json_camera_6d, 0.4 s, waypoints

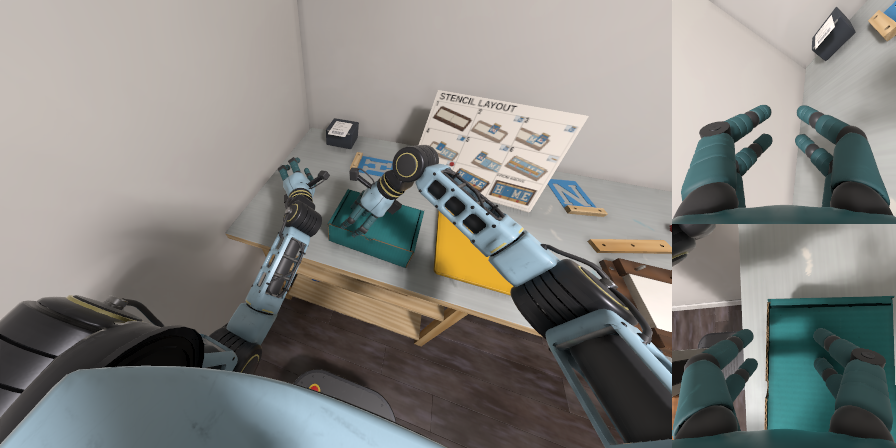R 52 -14 600, -47 47 75, 37 -66 65, 62, tips 19 -40 131, 19 39 131, -19 43 131, -19 -39 131. L -115 -161 667, -18 -68 71, 54 54 65, 26, tips 18 21 131, 19 -21 131, -19 -21 131, -19 21 131. Base. Camera 569, 0 -63 -78
{"right": {"position": [0.052, -0.014, 0.600], "rotation": [-0.802, -0.583, -0.131, 0.374, -0.661, 0.651], "gripper": 0.062, "thumb": [0.019, -0.040, 0.131], "index": [0.019, 0.039, 0.131], "middle": [-0.019, 0.043, 0.131], "ring": [-0.019, -0.039, 0.131]}, "left": {"position": [-0.115, -0.161, 0.667], "rotation": [0.826, -0.495, -0.272, 0.536, 0.537, 0.651], "gripper": 0.026, "thumb": [0.018, 0.021, 0.131], "index": [0.019, -0.021, 0.131], "middle": [-0.019, -0.021, 0.131], "ring": [-0.019, 0.021, 0.131]}, "base": [0.000, 0.000, 0.000]}

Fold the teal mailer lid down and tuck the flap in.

{"right": {"position": [0.069, -0.035, 0.568], "rotation": [-0.812, -0.571, -0.123, 0.374, -0.671, 0.640], "gripper": 0.063, "thumb": [0.019, -0.039, 0.131], "index": [0.019, 0.039, 0.132], "middle": [-0.019, 0.035, 0.131], "ring": [-0.019, -0.039, 0.131]}, "left": {"position": [-0.109, -0.210, 0.706], "rotation": [0.984, -0.178, 0.001, 0.153, 0.851, 0.502], "gripper": 0.025, "thumb": [0.018, 0.021, 0.131], "index": [0.019, -0.021, 0.131], "middle": [-0.019, -0.021, 0.131], "ring": [-0.019, 0.021, 0.131]}, "base": [0.000, 0.000, 0.001]}
